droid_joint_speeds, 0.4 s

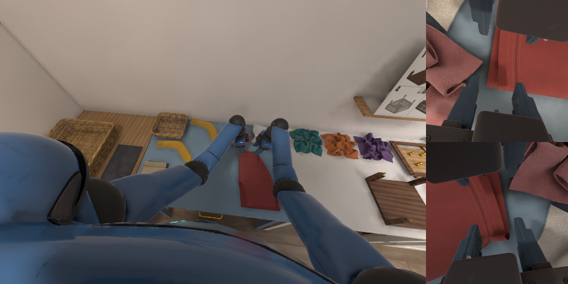R joints -6 33 59 15 -94 -93, 616 -102 846, -5 26 -97, 99 17 0, 46. L joints -19 32 61 13 -86 -61, 603 -20 846, 4 -25 -97, -99 -17 0, 46. Torso joints 704. Base. Camera 99 19 1617, 54 15 -83, 27 -96 0

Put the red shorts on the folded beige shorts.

[-0.02, 0.10, -0.33, -0.06, 0.14, -0.02, 0.57, -0.01, 0.11, -0.35, 0.01, 0.14, -0.03, 0.56, 0.000, 0.000, 0.000, 0.000]
